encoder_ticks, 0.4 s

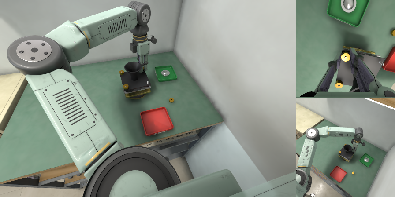R joints -33 111 90 89 69 90 20, 754 -127 117, 0 0 -100, -97 -25 0, 24. Torso joints 597. Base. Head -15 52. Camera 229 -20 520, 60 -16 -79, -26 -96 0
1671,3314,3068,3061,2830,3077,2271,24,597,0,0,2048,1875,2638

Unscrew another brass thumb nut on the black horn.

1670,3300,3054,3065,2845,3089,1671,15,598,0,0,2048,1875,2638
